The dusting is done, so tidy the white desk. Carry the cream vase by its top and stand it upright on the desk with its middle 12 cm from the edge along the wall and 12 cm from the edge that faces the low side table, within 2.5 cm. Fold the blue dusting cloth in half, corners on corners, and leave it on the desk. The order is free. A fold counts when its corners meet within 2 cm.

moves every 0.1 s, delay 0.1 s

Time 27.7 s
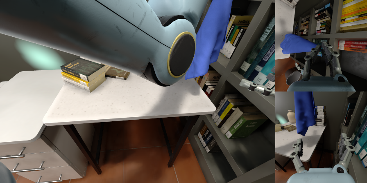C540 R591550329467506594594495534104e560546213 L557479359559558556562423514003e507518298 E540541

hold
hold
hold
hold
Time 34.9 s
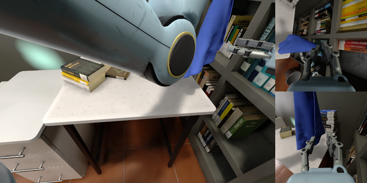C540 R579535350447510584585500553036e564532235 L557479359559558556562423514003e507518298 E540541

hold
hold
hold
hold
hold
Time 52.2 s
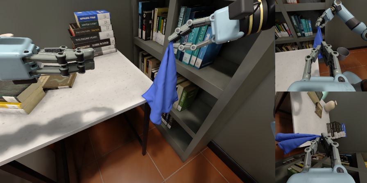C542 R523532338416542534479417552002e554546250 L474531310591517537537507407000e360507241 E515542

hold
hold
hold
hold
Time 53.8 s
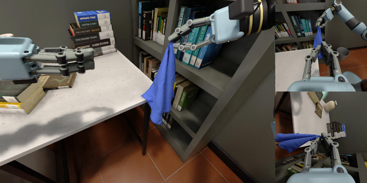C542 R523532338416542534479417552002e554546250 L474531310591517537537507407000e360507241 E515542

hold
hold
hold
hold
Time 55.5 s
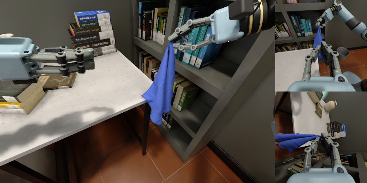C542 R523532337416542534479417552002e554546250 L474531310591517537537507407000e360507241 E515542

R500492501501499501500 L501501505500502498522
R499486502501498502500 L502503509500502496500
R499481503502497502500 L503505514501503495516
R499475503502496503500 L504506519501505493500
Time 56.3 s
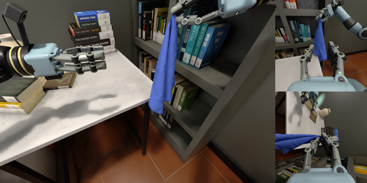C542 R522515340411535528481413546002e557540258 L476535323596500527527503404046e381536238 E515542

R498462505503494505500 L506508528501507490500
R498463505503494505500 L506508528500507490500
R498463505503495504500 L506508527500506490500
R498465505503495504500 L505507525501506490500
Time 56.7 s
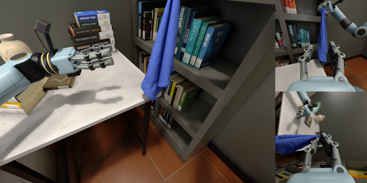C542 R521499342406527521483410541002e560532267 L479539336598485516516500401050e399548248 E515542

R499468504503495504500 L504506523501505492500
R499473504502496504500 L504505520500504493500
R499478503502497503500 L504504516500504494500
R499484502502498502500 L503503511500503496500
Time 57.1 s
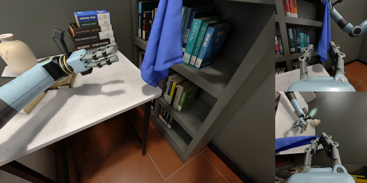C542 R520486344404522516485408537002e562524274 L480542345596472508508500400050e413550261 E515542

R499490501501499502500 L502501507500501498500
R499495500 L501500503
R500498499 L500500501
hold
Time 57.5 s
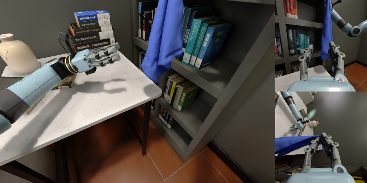C542 R520482345403520515487407535002e563521276 L481542348595469506506500400050e417550266 E515542

hold
hold
hold
hold
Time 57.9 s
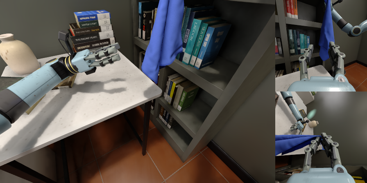C542 R520482345403520515487407535002e563521276 L481542348595469506507500400050e417550266 E515542

hold
hold
hold
hold
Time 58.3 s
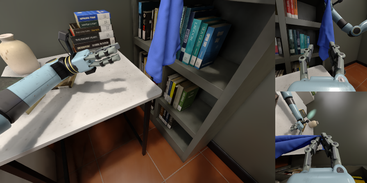C542 R520482345403520515487407535002e563521276 L481543348595469506507500400050e417550266 E515542

hold
hold
hold
hold
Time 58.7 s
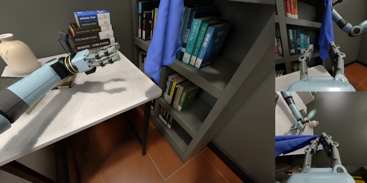C542 R520482345403520515487407535002e563521276 L481543348595469506507500400050e417550266 E515542

hold
hold
hold
hold
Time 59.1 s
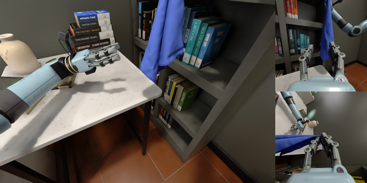C542 R520482345403520515487407535002e563521276 L481543348595469506507500400050e417550266 E515542

hold
hold
hold
hold
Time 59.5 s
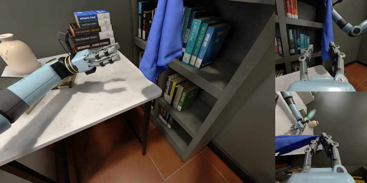C542 R520482345403520515487407535002e563521276 L481543348595469506507500400050e417550266 E515542

hold
hold
hold
hold
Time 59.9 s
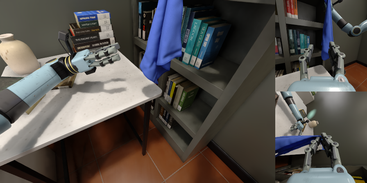C542 R520482345403520515487407535002e563521276 L481543348595469506507500400050e417550266 E515542

hold
hold
hold
hold
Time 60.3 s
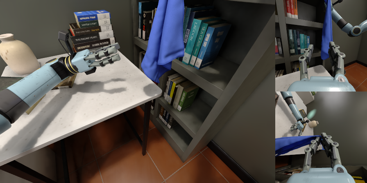C542 R520482345403520515487407535002e563521276 L481543348595469506507500400050e417550266 E515542

hold
hold
hold
hold
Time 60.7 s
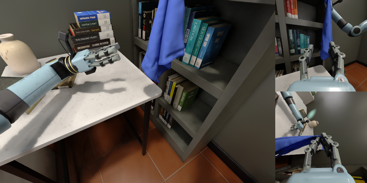C542 R520482345403520515487407535002e563521276 L481543348595469506507500400050e417550266 E515542

hold
hold
hold
hold
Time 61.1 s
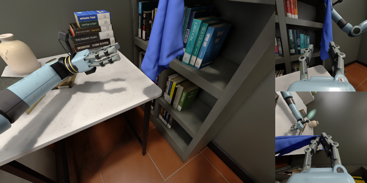C542 R520482345403520515487407535002e563521276 L481543348595469506507500400050e417550266 E515542

hold
hold
hold
hold
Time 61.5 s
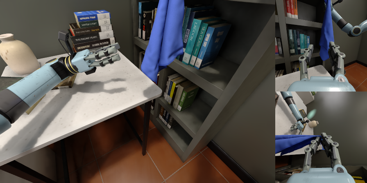C542 R520482345403520515487407535002e563521276 L481543348595469506507500400050e417550266 E515542

hold
hold
hold
hold
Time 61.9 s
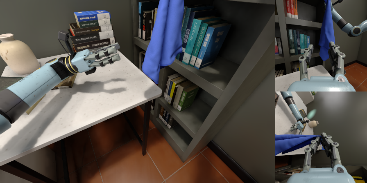C542 R520482345403520515487407535002e563521276 L481543348595469506507500400050e417550266 E515542

hold
hold
hold
hold
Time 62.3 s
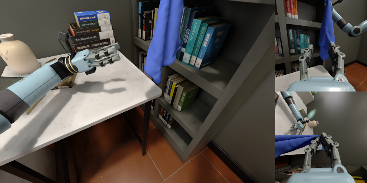C542 R520482345403520515487407535002e563521276 L481543348595469506507500400050e417550266 E515542

hold
hold
hold
hold
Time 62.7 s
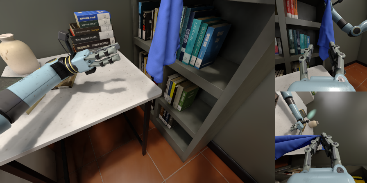C542 R520482345403520515487407535002e563521276 L481543348595469506507500400050e417550266 E515542

hold
hold
hold
hold
hold
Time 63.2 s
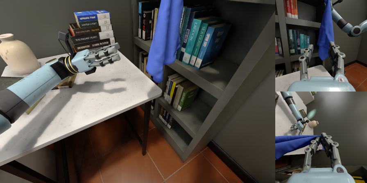C542 R520482345403520515487407535002e563521276 L481543348595469506507500400050e417550266 E515542

hold
hold
hold
hold
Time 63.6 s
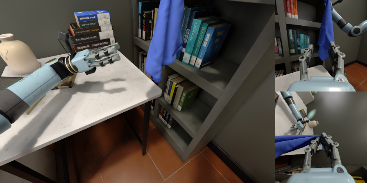C542 R520482345403520515487407535002e563521276 L481543348595469506507500400050e417550266 E515542

hold
hold
hold
hold
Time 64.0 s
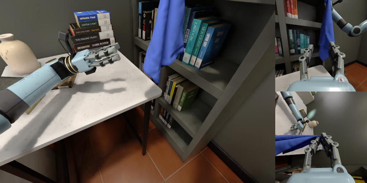C542 R520482345403520515487407535002e563521276 L481543348595469506507500400050e417550266 E515542

hold
hold
hold
hold
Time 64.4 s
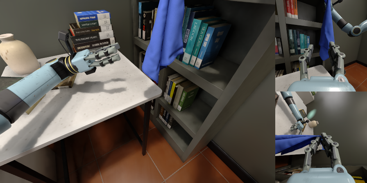C542 R520482345403520515487407535002e563521276 L481543348595469506507500400050e417550266 E515542

hold
hold
hold
hold
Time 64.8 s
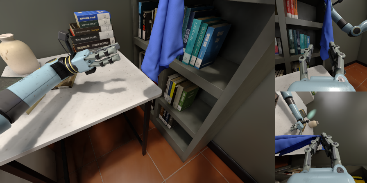C542 R520482345403520515487407535002e563521276 L481543348595469506507500400050e417550266 E515542

hold
hold
hold
R500499500502499500500 L500499500500501500500
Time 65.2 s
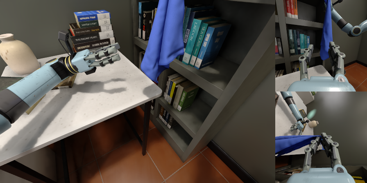C542 R520482345403520515487407535002e563521276 L481543348595469506507500400050e417550266 E515542

R500499500503499499500 L501499501
R500499499505498499500 L502499502500502500500
R500499499508497499500 L503499502500503500500
R500499500511497498500 L503499504500503500500
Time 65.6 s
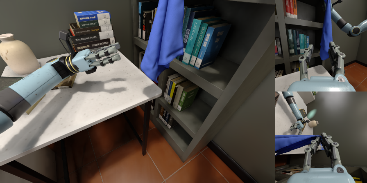C542 R520482345403520514485406531002e563521276 L481542349595469505505500400050e418549268 E515542

R500499500513496498500 L504499505500504501500
R499499499514495498500 L504499505500505501500
R500499499515495497500 L505498506500505501500
R500499499516495497500 L505498506500505501500
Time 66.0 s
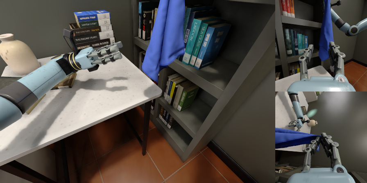C542 R520482345403520512481403512002e563520277 L483542351595470499499500400050e421547273 E515542

R500499500517494497500 L506498506501505501500
R500499500517494497500 L506499506501505501500
R500498499517494497500 L506499506500506501500
R500498499517495497500 L505498506500506501500
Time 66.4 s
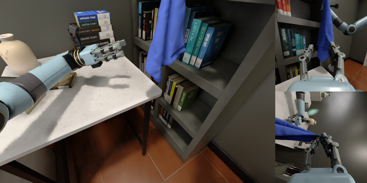C542 R520482345403522509477404486002e563518278 L485542354595471492491501400050e425544281 E515542

R500499499516495498500 L505498506500505501500
R500499500515495498500 L505498505500504501500
R500499500513495498500 L504498505500504501500
R499499499511496498500 L503498504500504500500
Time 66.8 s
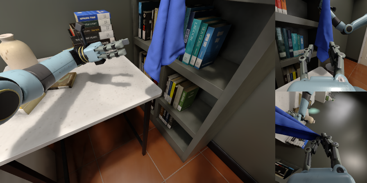C542 R520482345403523507476411462002e563517279 L487541356595472484484500401050e429540288 E515542

R499499499509497498500 L503499503500503500500
R500499499507498499500 L503499502500502501500
R500499499504499499500
R500500500502500500500
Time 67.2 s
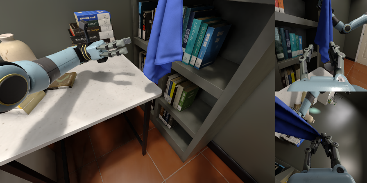C542 R520481345403524506476418449002e563516279 L488541358594472480479500402050e432536293 E515542

R500499500501500500500 L500500500
hold
hold
hold
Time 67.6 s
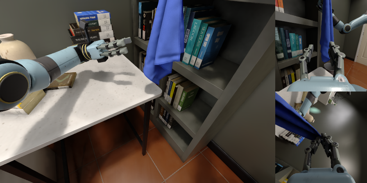C542 R520481345403525506476419447002e563516279 L488541358594472480479500402050e432535293 E515542

hold
hold
hold
hold
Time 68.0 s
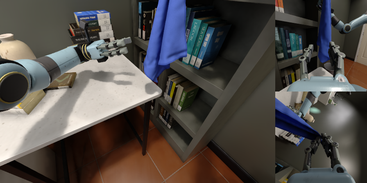C542 R520481345403525506476419447002e563516279 L488541358594473480479500402050e432535293 E515542

hold
hold
hold
hold
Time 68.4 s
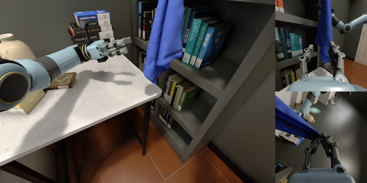C542 R520481345403525506476419447002e563516279 L488541358594473480479500402050e432535293 E515542

hold
hold
hold
hold
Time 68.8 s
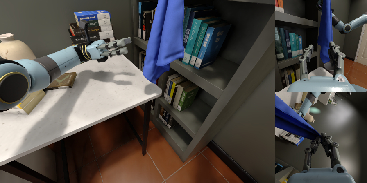C542 R520481345403525506476419447002e563516279 L488541358594473480479500402050e432535293 E515542

hold
hold
hold
hold
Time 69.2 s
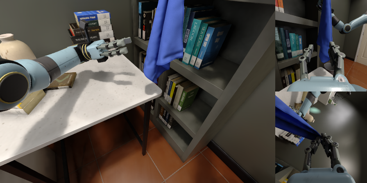C542 R520481345403525506476419447002e563516279 L488541358594473480479500402050e432535293 E515542

hold
hold
hold
hold
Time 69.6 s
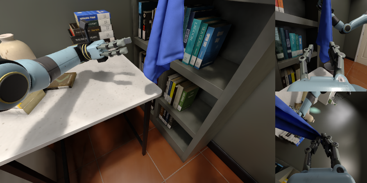C542 R520481345403525506476419447002e563516279 L488541358594473480479500402050e432535293 E515542

hold
hold
hold
hold
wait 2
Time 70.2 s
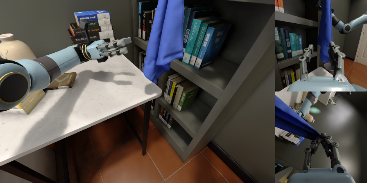C542 R520481345403525506476419447002e563516279 L488541358594473480479500402050e432535293 E515542

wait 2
R500500499498500500500
R500500499494501501500
R500500500489503501500
R500500500485504501500
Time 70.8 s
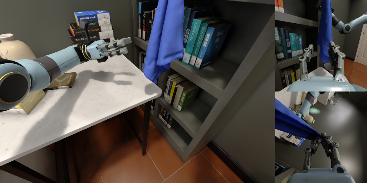C542 R520482345403524506476415453002e563516279 L488541358594473480479500402050e432535293 E515542

R500500499481504502500
R500500499477505503500
R500500500472507503500
R500500500469508503500
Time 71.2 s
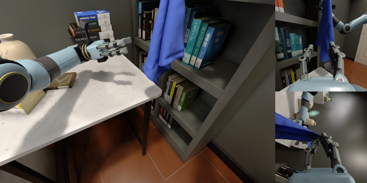C542 R520482345403523505476404483002e563516279 L488541358594473480479500402050e432535293 E515542

R500501499467508503500
R501501499465508503500
R501501499464508503500
R500500499463509503500
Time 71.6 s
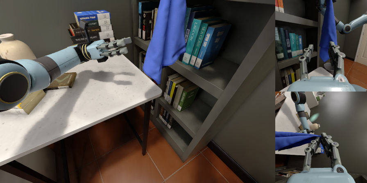C542 R520482345403522505481408534002e563517279 L488541358594473480479500402050e432535293 E515542

R500500499462509504500
R500500498462509504500
R500501498463509504500
R500501498464509503500
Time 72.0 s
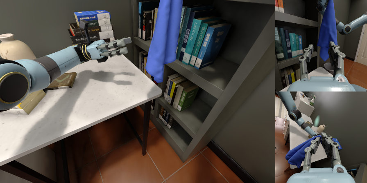C542 R520483345402521506492441580002e564517278 L488541358594473480479500402050e432535293 E515542

R500500499466508503500
R500499499468508503500
R500499499471507503500
R500500498474506503500
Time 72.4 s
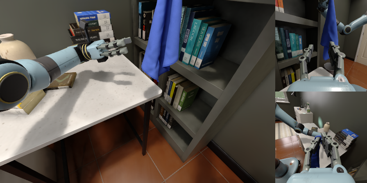C542 R520483344402520507505486599002e563519277 L488541358594473480479500402050e432535293 E515542

R500500498478505502500
R500500499482504502500
R499499499488503501500
R499500499492502501500
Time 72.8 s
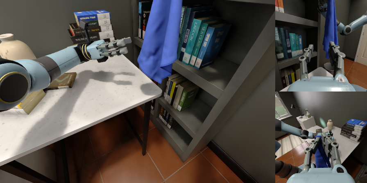C542 R520483344402519508511517598002e563520277 L488541358594473480479500402050e432535293 E515542

hold
hold
hold
hold
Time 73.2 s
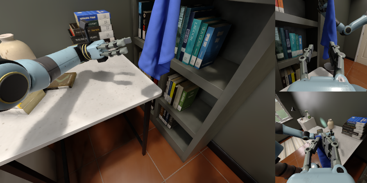C542 R520483344402519508512522597002e563520277 L488541358594473480479500402050e432535293 E515542

R500499499
R500498499
hold
hold
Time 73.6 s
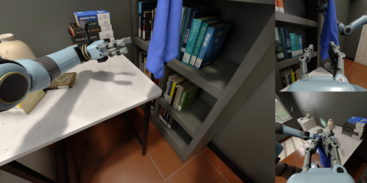C542 R520483344402519508512522597002e563520277 L488541358594473480479500402050e432535293 E515542

hold
hold
hold
hold
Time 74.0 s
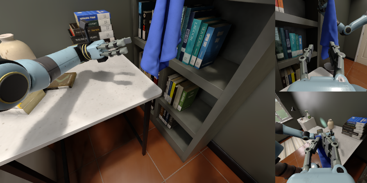C542 R520483344402519508512522597002e563520277 L488541358594473480479500402050e432535293 E515542

hold
hold
hold
hold
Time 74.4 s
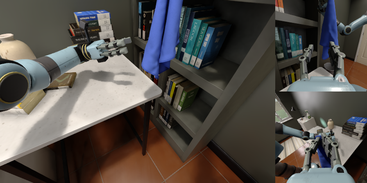C542 R520483344402519508512522597002e563520277 L488541358594473480479500402050e432535293 E515542

hold
hold
hold
hold
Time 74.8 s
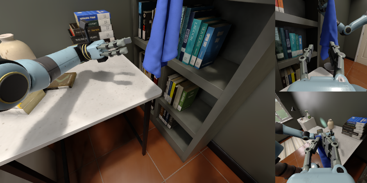C542 R520483344402519508512522597002e563520277 L488541358594473480479500402050e432535293 E515542

hold
hold
hold
hold
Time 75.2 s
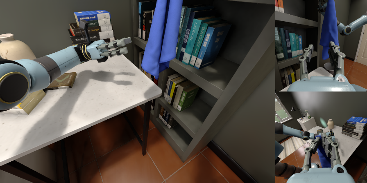C542 R520483344402519508512522597002e563520277 L488541358594473480479500402050e432535293 E515542

hold
hold
hold
hold
